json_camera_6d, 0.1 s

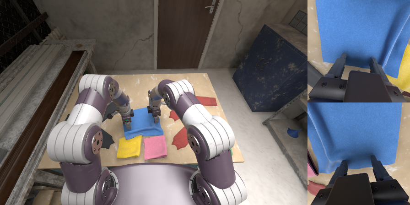R 8 96 880, 0 63 78, -23 -76 61, 66. L -166 130 854, -1 63 78, 26 75 -60, 66. Base. Head 0 52. Camera 1599, 0 -62 -79
{"right": {"position": [0.008, 0.096, 0.880], "rotation": [-0.972, 0.186, -0.144, -0.235, -0.758, 0.609], "gripper": 0.066}, "left": {"position": [-0.166, 0.130, 0.854], "rotation": [0.966, -0.193, 0.170, 0.257, 0.755, -0.604], "gripper": 0.066}, "base": [0.000, 0.000, 0.000], "head": [-0.001, 0.906]}

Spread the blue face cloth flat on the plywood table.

{"right": {"position": [0.008, 0.103, 0.888], "rotation": [-0.972, 0.184, -0.146, -0.235, -0.760, 0.606], "gripper": 0.066}, "left": {"position": [-0.167, 0.137, 0.863], "rotation": [0.966, -0.194, 0.168, 0.257, 0.756, -0.602], "gripper": 0.066}, "base": [0.000, 0.000, 0.000], "head": [-0.001, 0.906]}
